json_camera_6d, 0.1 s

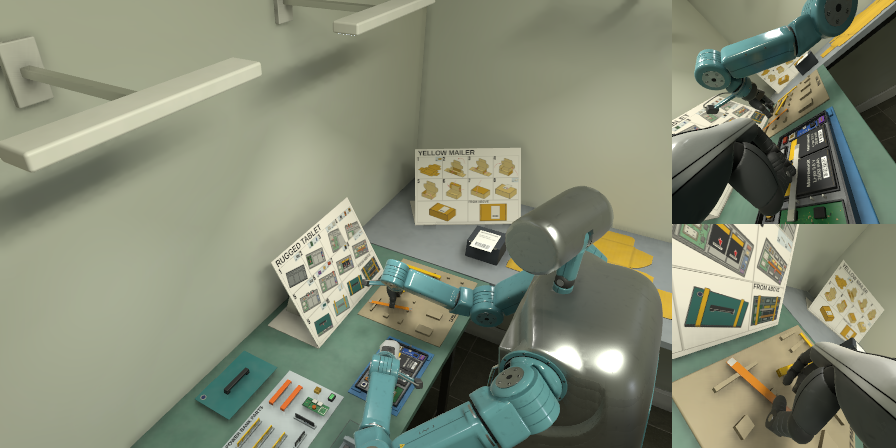R 187 249 1652, 2 84 54, 31 -52 80, 9, tips 17 29 106, 18 64 108, 7 43 74. L 151 397 1435, 5 65 75, -12 75 -65, 0, tips 21 -44 80, 18 -46 124, 6 -43 74. Base. Camera 1145, -2 -84 -55
{"right": {"position": [0.187, 0.249, 1.652], "rotation": [-0.951, -0.153, 0.268, 0.308, -0.522, 0.796], "gripper": 0.009, "thumb": [0.017, 0.029, 0.106], "index": [0.018, 0.064, 0.108], "middle": [0.007, 0.043, 0.074]}, "left": {"position": [0.151, 0.397, 1.435], "rotation": [0.991, 0.062, -0.118, -0.123, 0.754, -0.645], "gripper": 0.000, "thumb": [0.021, -0.044, 0.080], "index": [0.018, -0.046, 0.124], "middle": [0.006, -0.043, 0.074]}, "base": [0.000, 0.000, 0.000]}

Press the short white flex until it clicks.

{"right": {"position": [0.185, 0.249, 1.653], "rotation": [-0.951, -0.152, 0.269, 0.308, -0.521, 0.796], "gripper": 0.009, "thumb": [0.017, 0.029, 0.106], "index": [0.018, 0.064, 0.107], "middle": [0.007, 0.043, 0.074]}, "left": {"position": [0.152, 0.405, 1.437], "rotation": [0.991, 0.057, -0.118, -0.122, 0.741, -0.661], "gripper": 0.000, "thumb": [0.021, -0.044, 0.081], "index": [0.017, -0.051, 0.125], "middle": [0.006, -0.043, 0.074]}, "base": [0.000, 0.000, 0.000]}
